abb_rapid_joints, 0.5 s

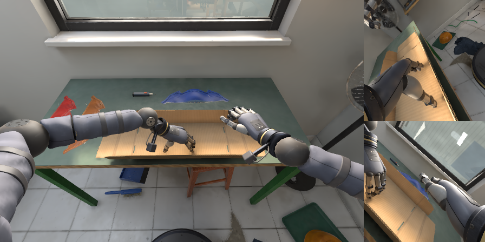R joints 24 66 -50 129 5 -39 62, 498 -198 929, 44 16 -89, 83 31 47, 0, tips 65 95 80, 23 81 105, 5 84 111, -13 78 105, -32 68 91. L joints 67 30 -96 88 92 -41 -38, 483 12 803, 0 0 -100, -4 100 0, 96, tips 16 12 123, 21 -106 124, 4 -103 126, -13 -107 122, -28 -104 102. Torso joints 713. Base. Head 0 50. Camera 126 0 1420, 64 0 -77, 0 -100 0
T_ROB_R: MoveAbsJ [23.8,65.9,-50.1,129.0,4.7,-39.5,62.1], vmax, fine, tool0;
T_ROB_R: g_MoveTo 0.0;
T_ROB_R: Set_thumb [64.8,95.2,79.7];
T_ROB_R: Set_index [23.5,80.8,104.9];
T_ROB_R: Set_middle [4.6,84.3,111.2];
T_ROB_R: Set_ring [-12.7,77.8,105.5];
T_ROB_R: Set_little [-31.9,68.5,91.1];
T_ROB_L: MoveAbsJ [67.0,29.5,-95.7,88.2,92.4,-40.8,-38.1], vmax, fine, tool0;
T_ROB_L: g_MoveTo 96.0;
T_ROB_L: Set_thumb [15.7,11.7,123.2];
T_ROB_L: Set_index [21.1,-105.8,124.2];
T_ROB_L: Set_middle [3.8,-103.1,126.0];
T_ROB_L: Set_ring [-12.6,-106.8,121.6];
T_ROB_L: Set_little [-28.5,-104.1,102.4];
Set_torso [713.3];
Set_base [0.0,0.0,0.0];
Set_head [-0.1,50.1];

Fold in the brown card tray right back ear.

T_ROB_R: MoveAbsJ [45.6,56.1,-61.6,99.7,25.1,-26.0,45.3], vmax, fine, tool0;
T_ROB_R: Set_thumb [64.7,95.1,79.8];
T_ROB_R: Set_index [23.7,80.4,105.1];
T_ROB_R: Set_middle [4.6,84.4,111.1];
T_ROB_R: Set_ring [-12.7,77.9,105.5];
T_ROB_R: Set_little [-32.0,68.6,91.2];
T_ROB_L: MoveAbsJ [67.2,34.8,-101.5,104.2,77.2,-36.2,-20.1], vmax, fine, tool0;
T_ROB_L: Set_thumb [15.8,11.4,123.4];
T_ROB_L: Set_index [21.1,-105.6,124.2];
T_ROB_L: Set_middle [4.0,-105.9,125.4];
T_ROB_L: Set_ring [-12.6,-106.9,121.5];
T_ROB_L: Set_little [-28.2,-104.4,102.2];
Set_base [0.1,0.0,0.0];
